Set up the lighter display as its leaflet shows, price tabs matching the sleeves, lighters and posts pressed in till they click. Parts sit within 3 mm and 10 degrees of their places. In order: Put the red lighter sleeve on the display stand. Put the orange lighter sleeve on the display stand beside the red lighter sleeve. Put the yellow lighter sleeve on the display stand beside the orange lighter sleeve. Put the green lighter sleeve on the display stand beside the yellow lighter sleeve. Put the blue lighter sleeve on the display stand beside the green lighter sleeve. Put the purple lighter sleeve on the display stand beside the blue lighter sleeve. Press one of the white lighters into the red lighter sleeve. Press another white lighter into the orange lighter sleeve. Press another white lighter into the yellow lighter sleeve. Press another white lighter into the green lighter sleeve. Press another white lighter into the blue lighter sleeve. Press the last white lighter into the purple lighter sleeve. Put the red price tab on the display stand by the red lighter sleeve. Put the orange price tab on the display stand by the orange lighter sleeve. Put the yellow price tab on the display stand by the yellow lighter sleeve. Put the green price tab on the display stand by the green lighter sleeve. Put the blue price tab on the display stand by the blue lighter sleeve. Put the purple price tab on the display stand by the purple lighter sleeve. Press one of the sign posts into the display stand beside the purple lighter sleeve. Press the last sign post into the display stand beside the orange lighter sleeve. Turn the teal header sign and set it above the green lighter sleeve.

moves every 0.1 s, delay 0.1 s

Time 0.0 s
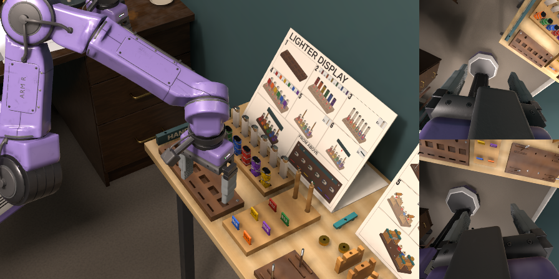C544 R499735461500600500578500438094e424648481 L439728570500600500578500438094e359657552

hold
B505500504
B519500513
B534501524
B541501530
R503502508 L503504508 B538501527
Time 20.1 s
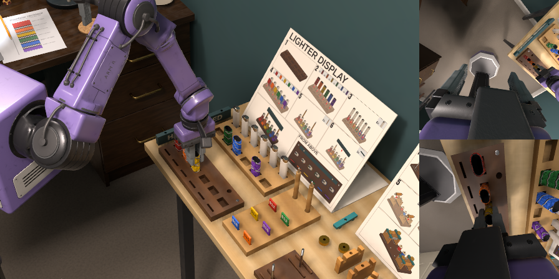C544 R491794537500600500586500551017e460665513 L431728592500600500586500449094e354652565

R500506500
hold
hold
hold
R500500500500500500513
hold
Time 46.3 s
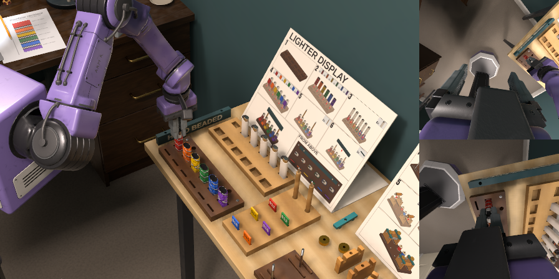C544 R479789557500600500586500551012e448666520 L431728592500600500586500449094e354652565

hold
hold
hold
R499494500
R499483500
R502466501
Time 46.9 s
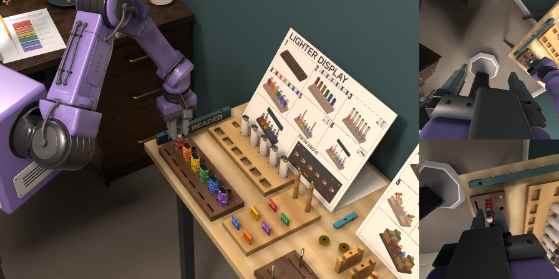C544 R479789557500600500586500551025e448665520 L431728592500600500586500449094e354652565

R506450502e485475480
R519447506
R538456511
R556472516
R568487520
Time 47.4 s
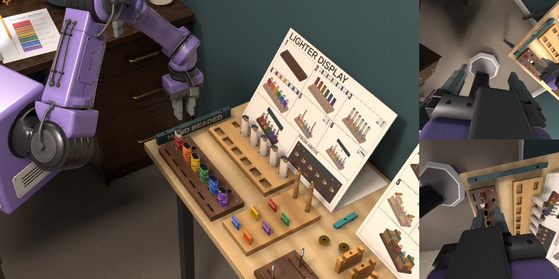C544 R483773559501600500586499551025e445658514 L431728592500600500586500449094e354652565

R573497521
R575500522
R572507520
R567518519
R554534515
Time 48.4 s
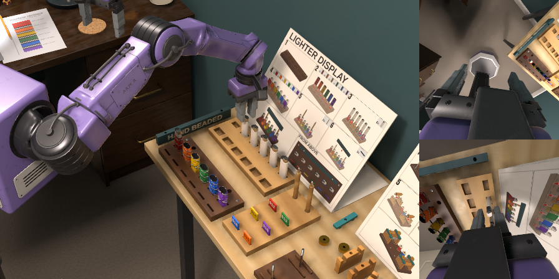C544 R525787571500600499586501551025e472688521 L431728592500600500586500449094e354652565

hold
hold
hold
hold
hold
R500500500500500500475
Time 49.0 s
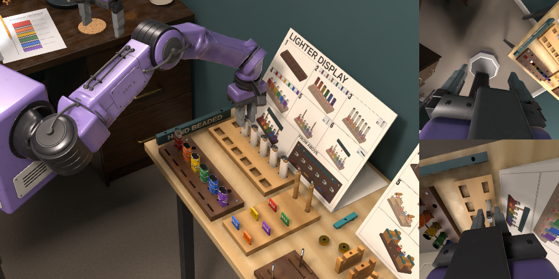C544 R525790571500600500586500551025e472691522 L431728592500600500586500449094e354652565

hold
hold
hold
R500496500
R500488500
R499474499
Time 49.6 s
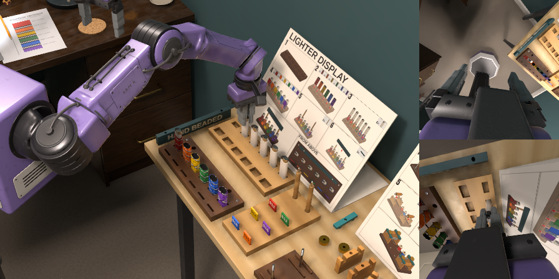C544 R525789571500600500586500551012e472691522 L431728592500600500586500449094e354652565

R496458498
R487448493
R474447484
R460457475
R447474468
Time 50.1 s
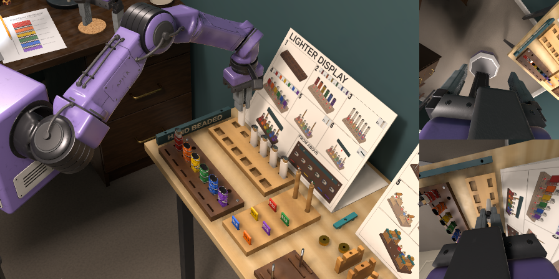C544 R521773569501600501586499551012e469679519 L431728592500600500586500449094e354652565

R439490463e460452483
R435502461e459460485
R437507461
R440510463
R449511469
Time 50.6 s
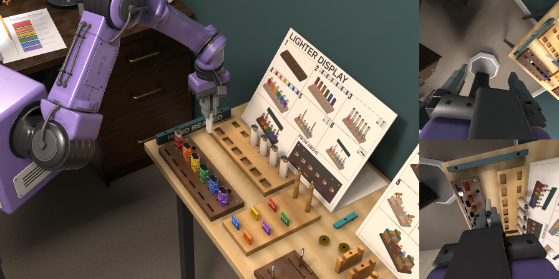C544 R497770555501600501586499551012e454660512 L431728592500600500586500449094e354652566

R461512476
R475510484
hold
hold
hold
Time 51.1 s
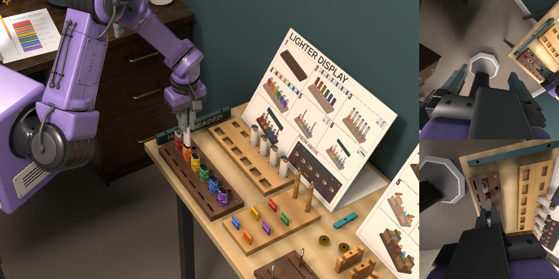C544 R485774548500600500586500551012e447655509 L431728592500600500586500449094e354652565

hold
R499503500
R499506500
R500514501
R500522501
R500532501
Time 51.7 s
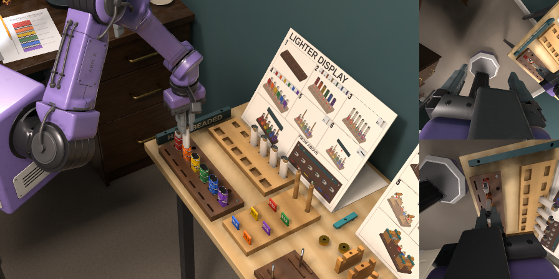C544 R485776547500600500586500551012e447656510 L431728592500600500586500449094e354652565

R500538500
R500538500
R500534500
R500524500
R499512499
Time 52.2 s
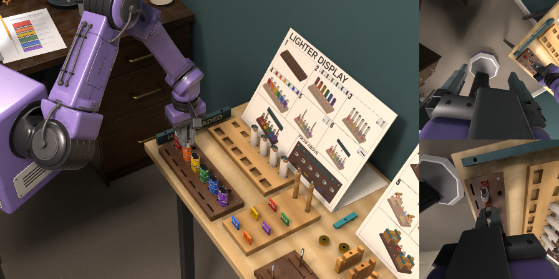C544 R485789548500600500586500551012e453663516 L431728592500600500586500449094e354652565

R500506499
R500501500
R501500500e496498500
hold
hold
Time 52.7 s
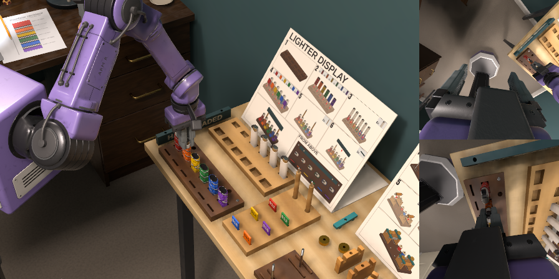C544 R485789548500600500586500551012e453663516 L431728592500600500586500449094e354652565

hold
R500500500
hold
R500500500500500500513
hold
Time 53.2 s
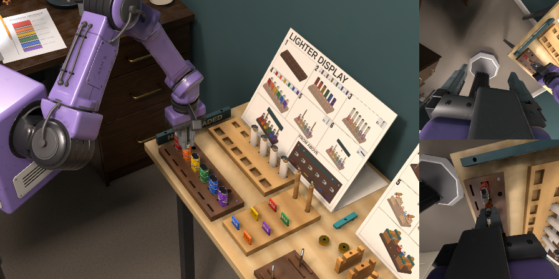C544 R485789548500600500586500551012e453663516 L431728592500600500586500449094e354652565

hold
hold
R500498500
R500488500
R501476500
R504458501
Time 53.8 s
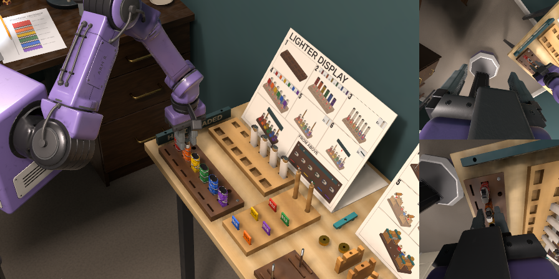C544 R485788548500600500586500551025e452663516 L431728592500600500586500449094e354652565

R511446503
R528450508
R547463514
R563481518
R572493521e537526510
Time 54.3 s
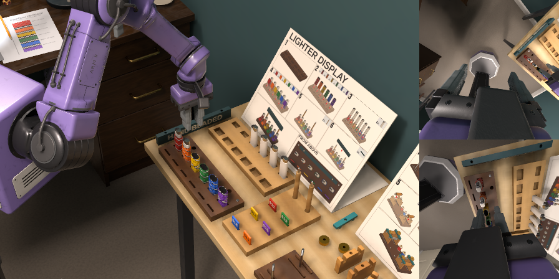C544 R491771549501600500586499551025e450656509 L431728592500600500586500449094e354652565

R574499522
R573502522
R569512520
R562525517
R545541512
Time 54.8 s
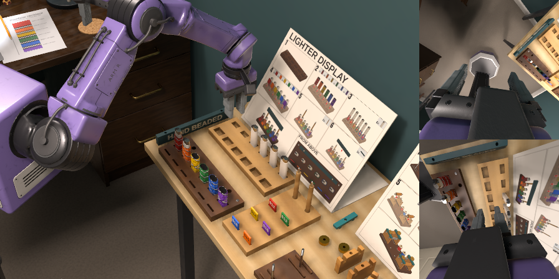C544 R519770558500600500586501551025e466669513 L431728592500600500586500449094e354652565

R527551507
R511549503
R503539501
R500524501
R499513501
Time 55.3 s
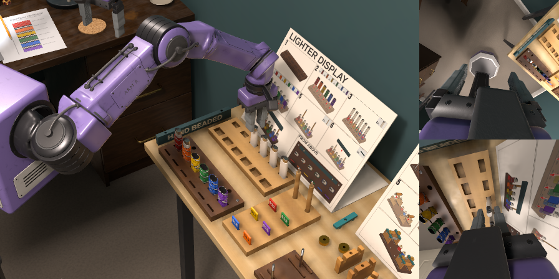C544 R531787561500600499586500551025e476686517 L431728592500600500586500449094e354652565

hold
hold
hold
hold
R500500500500500500475
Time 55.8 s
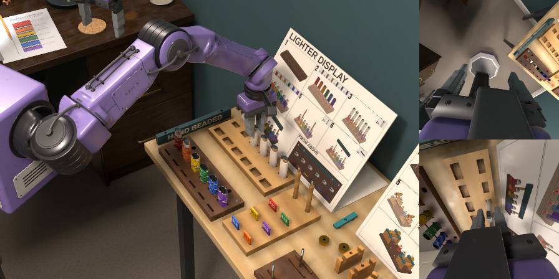C544 R531790561500600500586500551025e476688517 L431728592500600500586500449094e354652565

hold
hold
hold
R500498500
R500492500
R499482499
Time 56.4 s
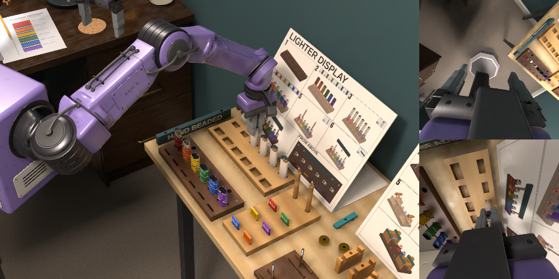C544 R531790561500600500586500551012e476688517 L431728592500600500586500449094e354652565

R497466498
R493452496e486466492
R481447489
R467450481
R453466471
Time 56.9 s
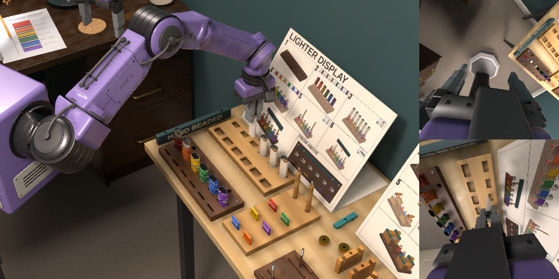C544 R528775560501600500586499551012e473679515 L431728592500600500586500449094e354652565

R443482465
R437497461
R435505461
R438509463e466471486
R443510466
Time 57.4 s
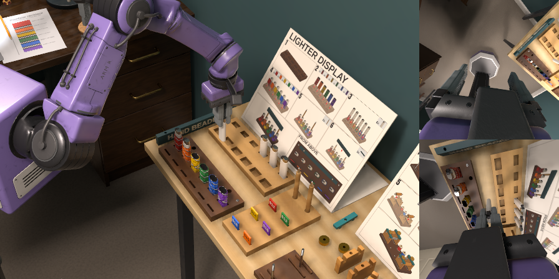C544 R506770546501600501586499551012e459659507 L431728592500600500586500449094e354652566

R455511473
R467511480
R481508488
hold
hold
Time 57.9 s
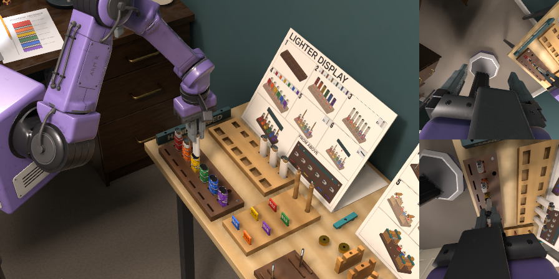C544 R491774538500600500586500551012e451653504 L431728592500600500586500449094e354652565

hold
hold
R499503500
R500507500
R500515500
R500522501
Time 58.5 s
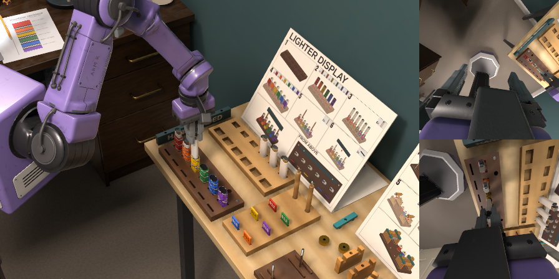C544 R490775537500600500586500551012e451653504 L431728592500600500586500449094e354652565

R500531500
R500537500
R500538500
R500535500
R500524500
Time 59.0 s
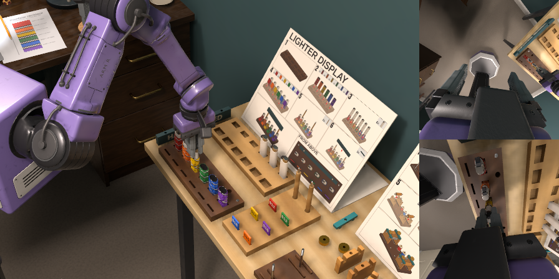C544 R490788538500600500586500551012e457660509 L431728592500600500586500449094e354652565

hold
R500506499
R500501500
R500499500
hold
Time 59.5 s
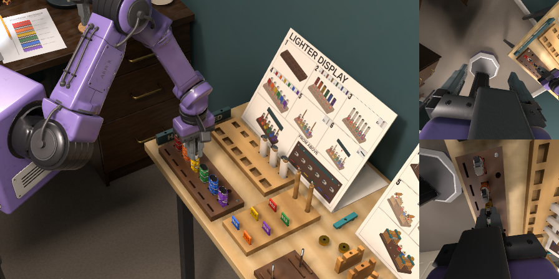C544 R490789538501600500586500551012e459662511 L431728592500600500586500449094e354652565

hold
hold
hold
hold
R500500500500500500513
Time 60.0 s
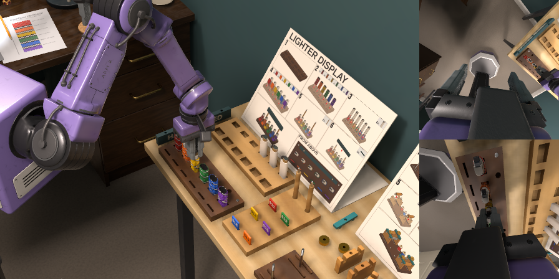C544 R490789538501600500586500551012e458661511 L431728592500600500586500449094e354652565

hold
hold
hold
R500498500
R500488500
R501475500e486486491
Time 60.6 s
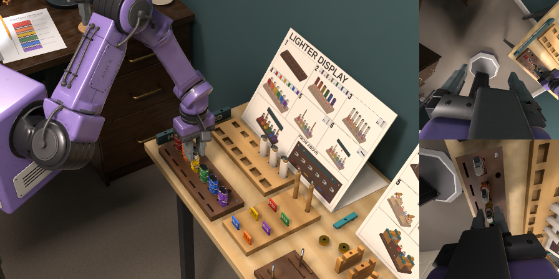C544 R490789538501600500586499551025e458661511 L431728592500600500586500449094e354652565

R504458501e479478484
R511446503e478476480
R528451508
R547464514
R563481518
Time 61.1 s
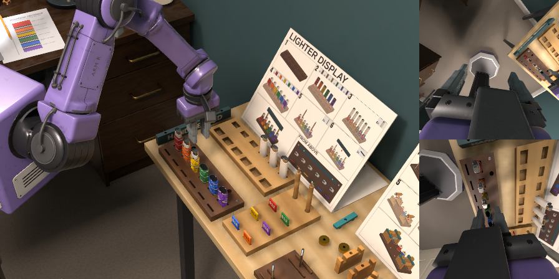C544 R495773539501600500586499551025e452654505 L431728592500600500586500449094e354652565

R571492521
R574499521
R574502521
R570512520
R562525518
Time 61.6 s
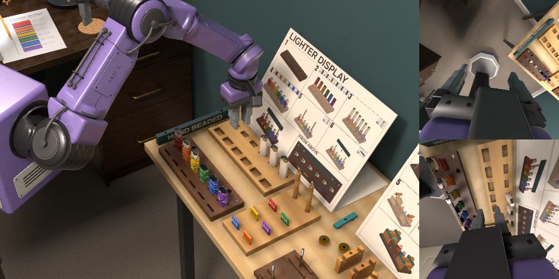C544 R522770547500600500586500551025e466663507 L431728592500600500586500449094e354652565

R544541513
R526551507e522547515
R512549503
R503539501
R500524501
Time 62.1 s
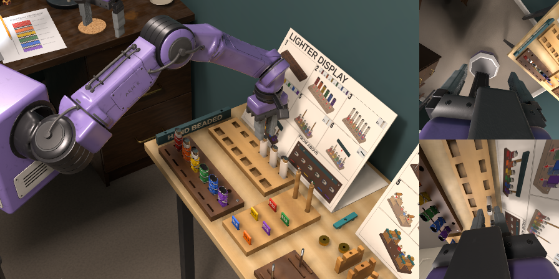C544 R537785551500600499586500551025e478682512 L431728592500600500586500449094e354652565

hold
hold
R500502500
hold
hold
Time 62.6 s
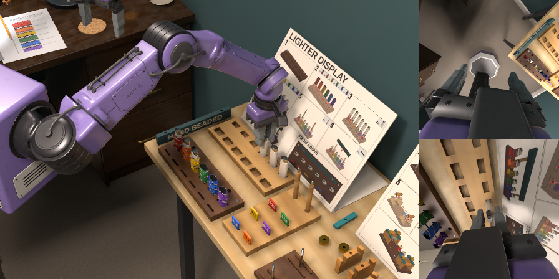C544 R537790551501600500586500551025e479686513 L431728592500600500586500449094e354652565

R500500500500500500475
hold
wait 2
R499499500
R499492500
R499482500
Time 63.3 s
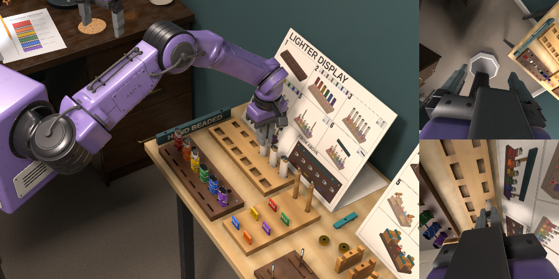C544 R537790551501600500586500551012e479686513 L431728592500600500586500449094e354652565

R498465499
R494452496
R481447488
R467450480
R452466472
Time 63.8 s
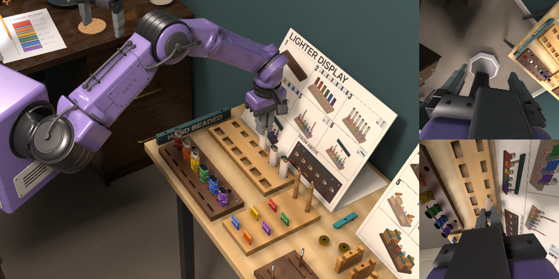C544 R535777550501600500586499551012e476677510 L431728592500600500586500449094e354652565

R443482466e463452482
R437497462e463459483
R436505461e464465484
R438509462e468472485
R443510465
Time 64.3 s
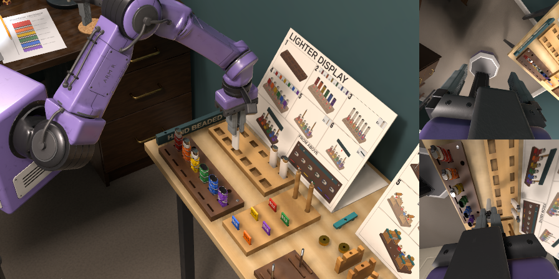C544 R514769538501600501586499551012e462658503 L431728592500600500586500449094e354652566

R455511472
R467511480
R481508488
hold
hold
